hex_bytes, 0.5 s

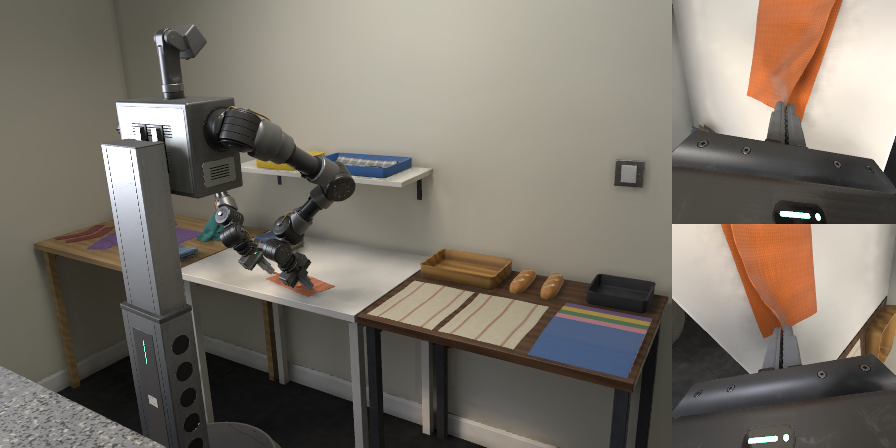R -139 807 1971, 43 79 44, 58 -62 53, 2. L -293 807 2140, 54 78 31, -59 61 -53, 2. Base. Camera 1645, -2 29 96, 100 6 0

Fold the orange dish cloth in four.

8007BE826800800800FFF7FB846828800800800FF1800800800
